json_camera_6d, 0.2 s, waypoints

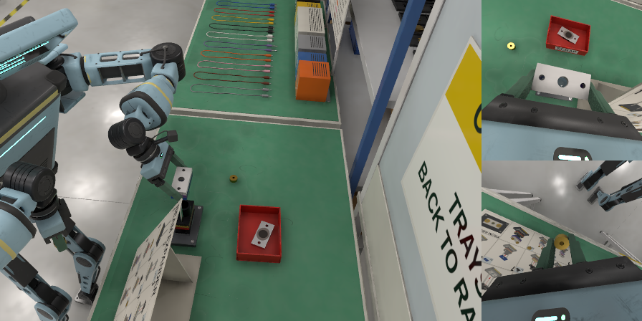R -426 189 940, -4 71 70, -57 -60 57, 27. L -166 61 1117, 57 62 54, -9 70 -71, 92. Base. Camera 1041, 4 -71 -71
{"right": {"position": [-0.426, 0.189, 0.940], "rotation": [-0.822, 0.377, -0.426, -0.568, -0.596, 0.567], "gripper": 0.027}, "left": {"position": [-0.166, 0.061, 1.117], "rotation": [0.813, -0.355, -0.461, -0.095, 0.701, -0.707], "gripper": 0.092}, "base": [0.000, 0.000, 0.000]}

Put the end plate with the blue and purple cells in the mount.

{"right": {"position": [-0.426, 0.187, 0.941], "rotation": [-0.823, 0.376, -0.426, -0.567, -0.596, 0.569], "gripper": 0.021}, "left": {"position": [-0.167, 0.069, 1.120], "rotation": [0.812, -0.356, -0.462, -0.097, 0.698, -0.709], "gripper": 0.080}, "base": [0.000, 0.000, 0.000]}
